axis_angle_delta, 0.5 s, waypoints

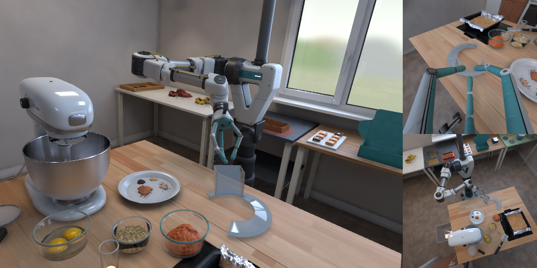R 410 138 114, 56 60 -57, 43 -80 -41, 25, tips 0 -19 200, 16 10 200, -17 10 200. Base. Camera 1115 559 493, -74 -57 -34, -63 77 8

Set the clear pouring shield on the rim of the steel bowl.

position: 0.9 1.1 -2.1; rotation: 0.06 0.98 -0.17 0.3; gripper: 2.6; thumb: 0.0 0.0 0.0; index: 0.0 0.0 0.0; middle: 0.0 0.0 0.0
base: 0.0 0.0 0.0
